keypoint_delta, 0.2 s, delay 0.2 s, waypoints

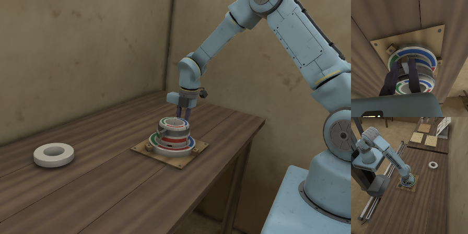R 77 389 973, 0 100 -1, 87 0 -49, 22. Base. Camera 1238, 4 37 93, 99 -10 0

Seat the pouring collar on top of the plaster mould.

R460450469476500517524500487 B500501500
